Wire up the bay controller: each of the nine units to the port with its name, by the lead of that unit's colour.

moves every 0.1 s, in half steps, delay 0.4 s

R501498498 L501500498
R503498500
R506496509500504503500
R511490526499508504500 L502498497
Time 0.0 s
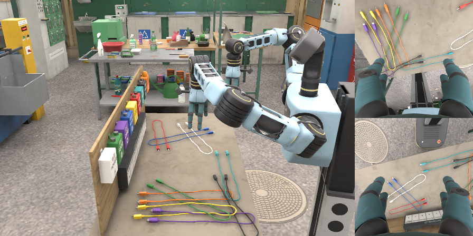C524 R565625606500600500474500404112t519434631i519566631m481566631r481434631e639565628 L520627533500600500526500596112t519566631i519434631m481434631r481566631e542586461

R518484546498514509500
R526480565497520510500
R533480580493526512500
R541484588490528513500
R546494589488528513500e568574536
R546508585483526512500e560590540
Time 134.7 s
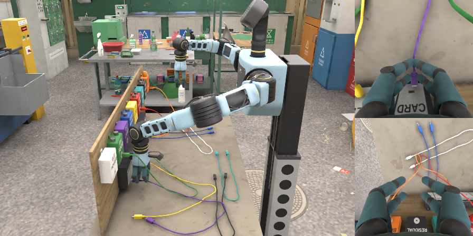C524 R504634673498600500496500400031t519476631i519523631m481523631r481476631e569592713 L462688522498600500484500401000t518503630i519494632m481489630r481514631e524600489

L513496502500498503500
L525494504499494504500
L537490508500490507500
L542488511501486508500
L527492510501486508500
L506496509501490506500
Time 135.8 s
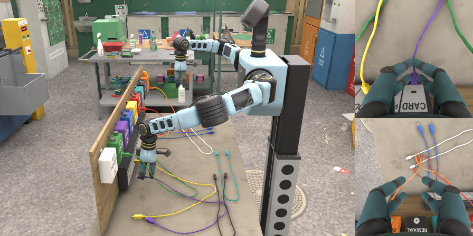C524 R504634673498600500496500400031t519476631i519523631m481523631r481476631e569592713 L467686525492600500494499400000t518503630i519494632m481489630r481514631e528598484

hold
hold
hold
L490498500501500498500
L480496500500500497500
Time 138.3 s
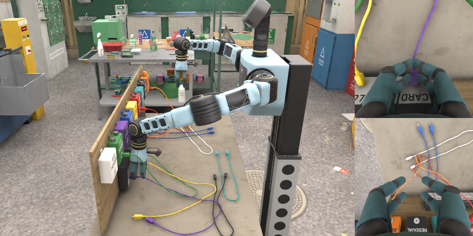C524 R505634673498600500496500400031t519476631i519523631m481523631r481476631e569592713 L459686525493600499494499400000t519503630i519494632m481488630r481514631e523601491

L501500498
L507500498
L508500499
hold
hold
hold
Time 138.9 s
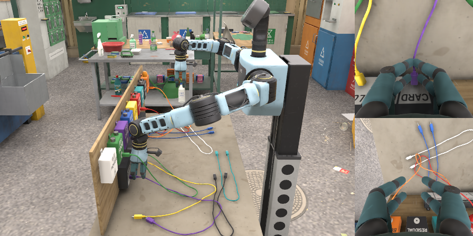C524 R504634673498600500496500400031t519476631i519523631m481523631r481476631e569592713 L459686525493600499494499400000t519503630i519494632m481488630r481514631e523600490

Lt500468474i500546452m500545459r500453459
Lt500486489i500528478m500528481r500470481
Lt500510499i500496496m500500498r500497497
Lt500519501i500482500m500489501r500509501
Lt500520502i500479501m500488501r500510501
Lt500513502i500485502m500488501r500510501
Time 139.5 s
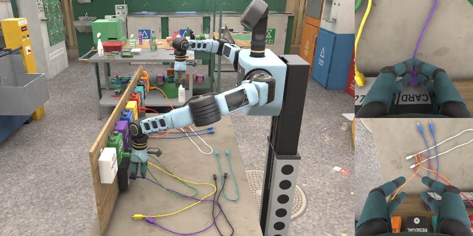C524 R504634673498600500496500400031t519476631i519523631m481523631r481476631e569592713 L459686525493600499494499400000t518503630i519494632m481488630r481514631e524600489

L501498498t500504500i500494500m500495500r500504500
Li500499500m500499500
Lt500499500m500502500r500499500
hold
L506496499m500501500
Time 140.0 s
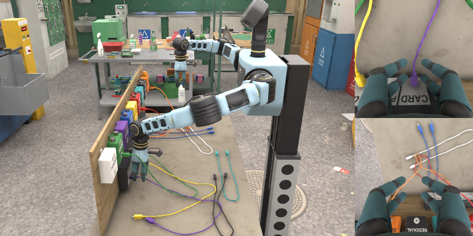C524 R504634673498600500496500400031t519476631i519523631m481523631r481476631e569592713 L460686525493600499494499400031t518524631i519477631m481476631r481524631e524600489

L507492500
L516484499
L528472496
L552458491
Re497500498 L578444486e549464442
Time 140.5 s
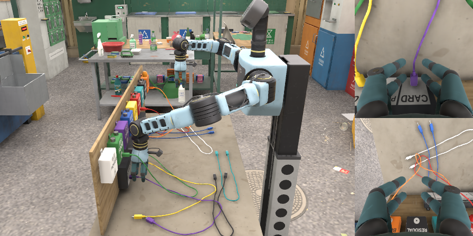C524 R504634673498600500496500400031t519476631i519523631m481523631r481476631e569592713 L460686525493600499494499400031t518523631i519477631m481477631r481524631e524600489

L604436478e568464429
L622432467501500498500e591472418
L621438448e604484421
L605450424
L577456400500502497500
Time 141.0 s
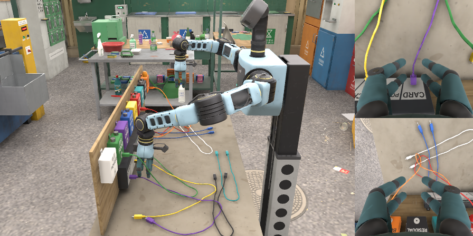C524 R504634673498600500496500400031t519476631i519523631m481523631r481476631e569592713 L472677523492600499494498400031t518523631i519477631m481477631r481524631e532594479

L549452384500506497500
L522444381500512497500
L500436390501520496500
L478450396498526496500
L462484397498530496500
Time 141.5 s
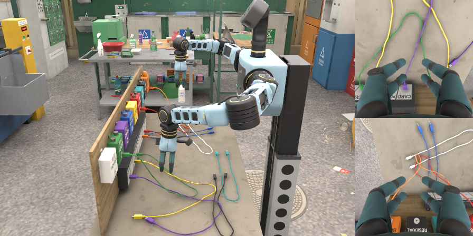C524 R504634673498600500496500400031t519476631i519523631m481523631r481476631e569592713 L491666509492600500493499400031t518523631i519477631m481477631r481524631e557593464

L452530397498532496500
L450576400498534496500
L454608411497534498500
L465628426498534499500e437510520
L475624446497532500500e439516524
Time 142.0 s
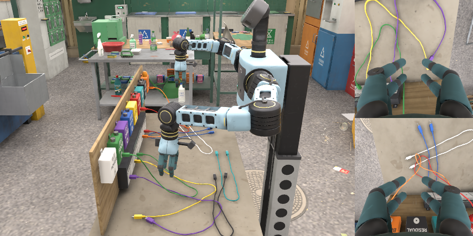C524 R504634673498600500496500400031t519476631i519523631m481523631r481476631e569592713 L489658486495600501477500403031t518523631i519477631m481477631r481524631e563594462

L485608464497528500500e446518525
L492580481497522500500
L497550490497514500500
L500526497
L501510498499504502500
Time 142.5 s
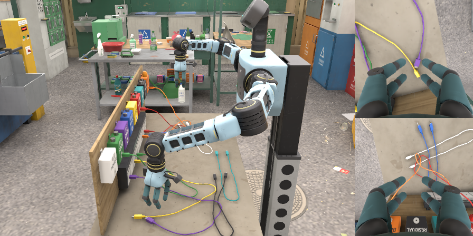C524 R504634672498600500496500400031t519476631i519523631m481523631r481476631e569592713 L480681470498600502454501411031t518523631i519477631m481477631r481524631e551597466

hold
hold
hold
L502514501500508500500t500495500i500505500m500505500r500495500
L502530501499518502500
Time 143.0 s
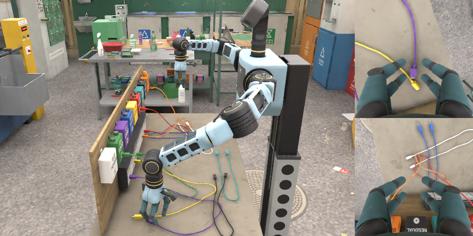C524 R504634672498600500496500400031t519476631i519523631m481523631r481476631e569592713 L479690468498600501446500416031t518523631i519477631m481477631r481524631e548598468

L503538500t500495500i500505500r500495500
L503534500499510502500t500495500i500505500m500505500r500495500
L502522501t500495500i500505500m500505500r500495500
L502510501t500495500i500505500r500495500
L502502501500500500500t500495500i500505500m500505500r500495500
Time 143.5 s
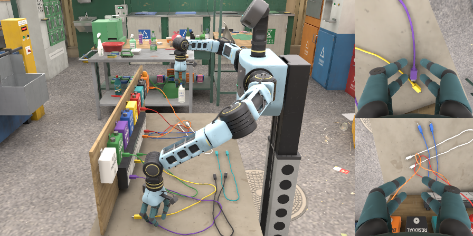C524 R504634673498600500496500400031t519476631i519523631m481523631r481476631e569592713 L479694468498600501440500420022t518519631i519481631m481481631r481519631e547600469

Lt500495500i500505500m500499500r500500499
Lt500495500i500505500m500499500
Lt500495500i500505500
Lt500495500i500505500
Lt500495500i500505500r500501500
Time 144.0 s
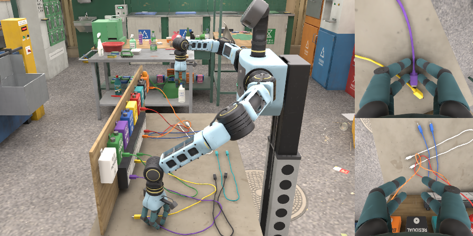C524 R504634673498600500496500400031t519476631i519523631m481523631r481476631e569592713 L479697468498600501439500421007t518511631i519488631m481485631r481516632e545601469

Lt500494500i500505500
L503502500t500493499i500506499
Li500508499
Lt500489494i500515492m500513495r500489496
Lt500474484i500536475m500535480r500467482
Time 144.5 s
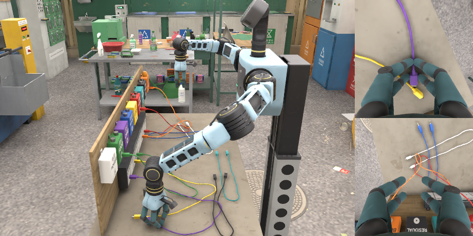C524 R504634673498600500496500400031t519476631i519523631m481523631r481476631e569592713 L479697468498600501439499421000t518506632i519491632m481484631r481517631e545601469

Lt500463470i500548451m500547460r500453462
L503496500t500461466i500550444m500548454r500452455
L501488498r500452455
L501474498t500465469i500549445
L503462500
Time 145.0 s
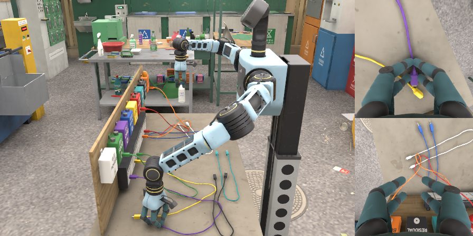C524 R504634673498600500496500400031t519476631i519523631m481523631r481476631e569592713 L479697468498600501439500421000t518504632i519492632m481488630r481514630e545601469

L503456502
L503458502
L502470501
L500482500
hold
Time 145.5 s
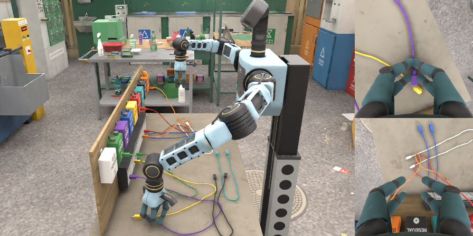C524 R504634672498600500496500400031t519476631i519523631m481523631r481476631e569592713 L479692468498600501439500421000t518501630i519493632m481488630r481514630e548599468

L503496500
hold
hold
hold
hold
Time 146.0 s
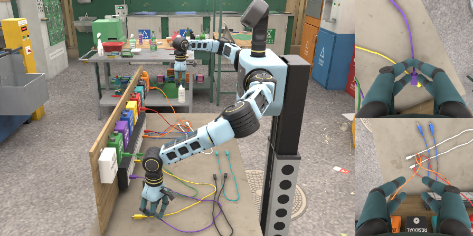C524 R504634672498600500496500400031t519476631i519523631m481523631r481476631e569592713 L479688468498600501439500421000t518501630i519493632m481488630r481514630e549598467

L505490506
L508476513
L517448528
L526420542
L535392556
L541372568
L540364580
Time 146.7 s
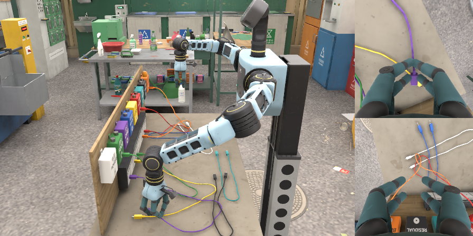C524 R504634672498600500496500400031t519476631i519523631m481523631r481476631e569592713 L480685469498600501439500421000t518501630i519493632m481488630r481514630e551597466

L536368589
L522386604
L507406620e461470516
L489430637501494498500e432460527
L477450643501482498500e412454541
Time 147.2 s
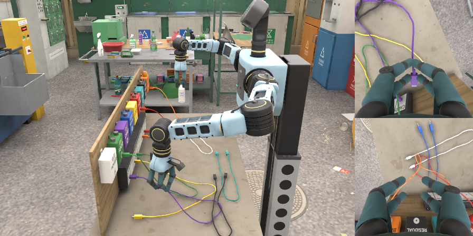C524 R504634672498600500496500400031t519476631i519523631m481523631r481476631e569592713 L487661483497600501439499421000t518501630i519493632m481488630r481514630e562594462

L464470638501462498500
L452484627501442498500
L438498606501428498500
L428508586503426500500
L427512560503440500500
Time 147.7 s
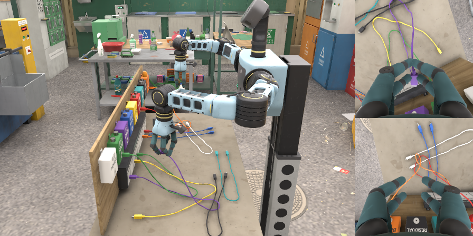C524 R504634673498600500496500400031t519476631i519523631m481523631r481476631e569592713 L486644509497600500444499417000t518501630i519493632m481488630r481514630e549586468

L434514538502460501500
L453510520502478501500
L468506509
hold
hold
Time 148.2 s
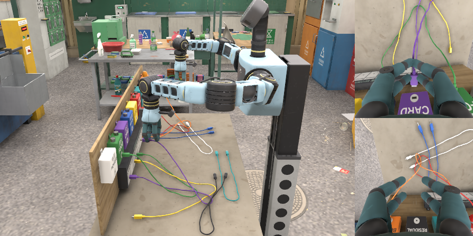C524 R504634673498600500496500400031t519476631i519523631m481523631r481476631e569592713 L472644529499600499488499401000t518501630i519493632m481488630r481514630e531583482

hold
hold
L487500500500500497500
L476500502501500496500
L472500504501500496500
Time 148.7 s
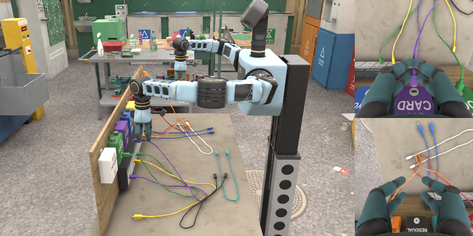C524 R504634673498600500496500400031t519476631i519523631m481523631r481476631e569592713 L466646530499600500494500400000t518501630i519493632m481488630r481514630e528583485

L478500503
L486500499
L491498498
Lt501466470
hold
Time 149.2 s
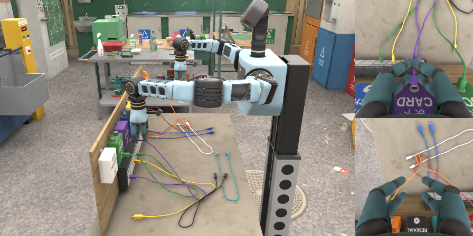C524 R504634673498600500496500400031t519476631i519523631m481523631r481476631e569592713 L462646531502600500495500400000t518501630i519493632m481488630r481514630e525584489

L496500499
hold
hold
hold
L496500499
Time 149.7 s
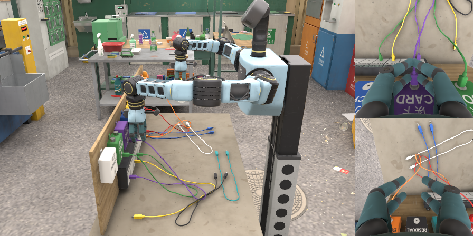C524 R504634673498600500496500400031t519476631i519523631m481523631r481476631e569592713 L461646531502600500495500400000t519501630i519493632m481488630r481514630e524584490

L493500500
L490500500
L486500499e493494512
L483502500
L480502500
L477504500
L477506500
L477502500
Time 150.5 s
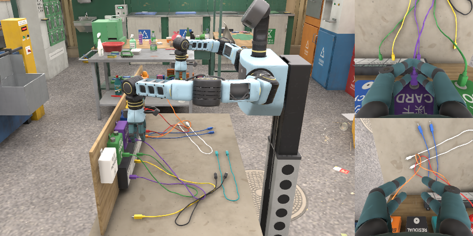C524 R505634673498600500496500400031t519476631i519523631m481523631r481476631e569592713 L460646531502600500495500400000t519501630i519493632m481488630r481514630e523583491

L477502500
hold
L484502501
L493500500
hold
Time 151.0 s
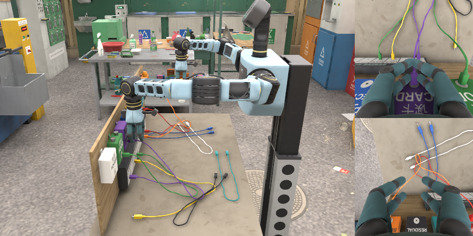C524 R505634673498600500496500400031t519476631i519523631m481523631r481476631e569592713 L459646531502600500495500400000t519501630i519493632m481488630r481514630e522584493

hold
hold
hold
L497500500
L503500500
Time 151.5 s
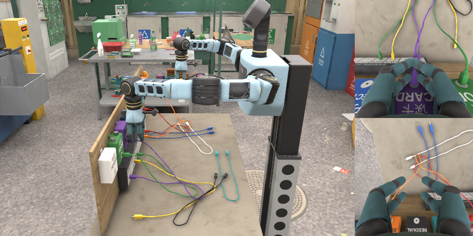C524 R505634673498600500496500400031t519476631i519523631m481523631r481476631e569592713 L459646531502600500495500400000t519501630i519493632m481488630r481514630e523583492

L503500500
hold
hold
hold
hold
R504500495500494500500 Li500549446m500547455r500453456
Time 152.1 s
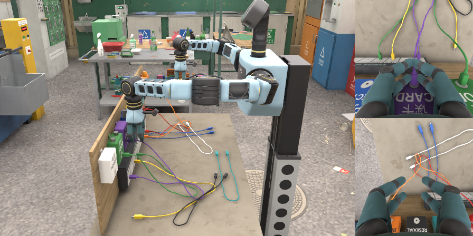C524 R504634673498600500496500400031t519476631i519523631m481523631r481476631e569592713 L459646531501600500495500400000t519501630i519493632m481488630r481514630e524583491

R504504488500486500500 Lt500477481i500540464m500539470r500461471
R506510472500466500500 Lt500501496i500512490m500514492r500485493
R509516454500446500500 L503498500t500519501i500487498m500492500r500507500
R511520438500422500500 L506496499t500519502i500483500m500489501r500510501
R514524425500406500500 L511490498m500488501r500510501
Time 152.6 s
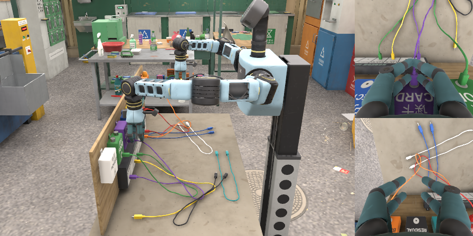C524 R504635672498600500501500400031t519476631i519523631m481523631r481476631e569592713 L459646531501600500495500400000t519502629i519493631m481488630r481514630e524583491

R512528417500396500500 L525476494t500507501m500492501
R512528411499392502500 L541464486i500496501m500498500r500502500
R508528409499390502500 L568456466499500502500
R507528408500390500500 L592458447m500501500r500499500
R505530404500390500500 L616464425500500503500
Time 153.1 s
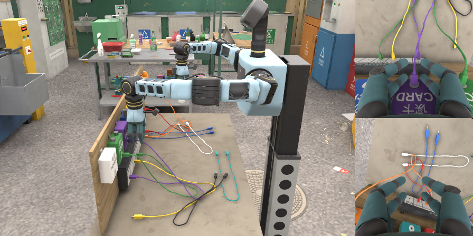C524 R506639659499600500553500415031t519476631i519523631m481523631r481476631e563593711 L461644531501600500495500400027t519522631i519479630m481476631r481524631e525582490

R504530401500392500500e424506458 L630474413
R507530400498392499500e424506451 L626482415502498501500
R510528400498392499500e428506446 L611488428
R520530403497390500500e433508442 L580492450500500500500
R528530406497390500500e438514439 L549494472
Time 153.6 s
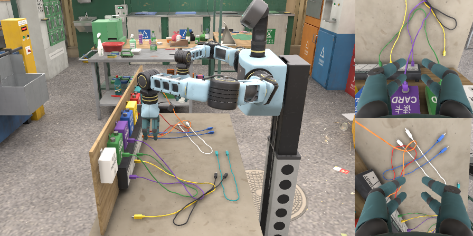C524 R507646639500600499598500482031t519476631i519523631m481523631r481476631e548595704 L480636519498600500495500400030t519523631i519477631m481477631r481523631e542582473

R538530409499392502500e442514437 L522496487
R544528411499396502500 L511498496
R544526421497408500500
R540520433498424499500
R529512454498448499500
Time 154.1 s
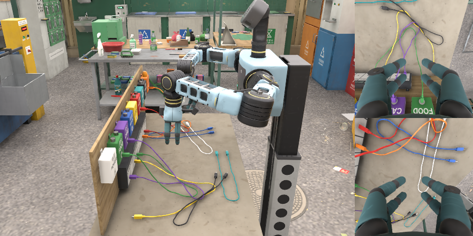C524 R512653617501600499580499560031t519476631i519523631m481523631r481476631e534597691 L496635509497600500495500400030t519523631i519477631m481477631r481523631e559588463

R518508473500468500500
R510504490
hold
hold
L502498501
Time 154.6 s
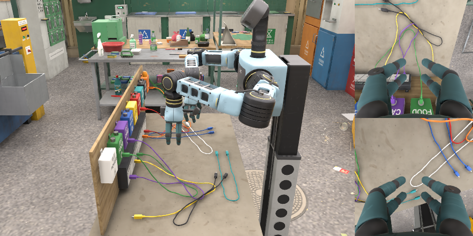C524 R519657604502600500539499592031t519476631i519523631m481523631r481476631e526599680 L496635508498600500495500400030t519523631i519477631m481477631r481523631e559588463

hold
hold
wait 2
R501500506 L502498504
hold
hold
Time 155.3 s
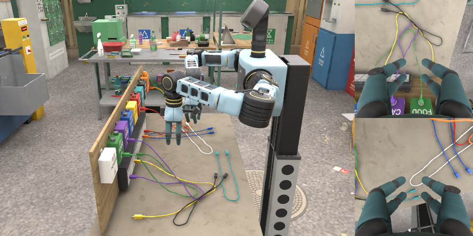C524 R519657603502600500537499593031t519476631i519523631m481523631r481476631e526599679 L496635508498600500495500400030t519523631i519477631m481477631r481523631e559588463

hold
L503498502
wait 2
B499501503
B497505514
B494510531
R505498496 B491515547
B489518558
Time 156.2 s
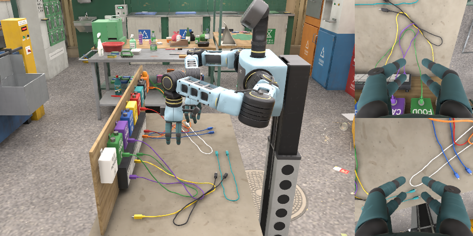C524 R519657604502600500537499593031t519476631i519523631m481523631r481476631e526599680 L496635508498600500495500400030t519523631i519477631m481477631r481523631e559588463

B488520563
B488520561
B490517553
R500500507 B492512539
B496506522
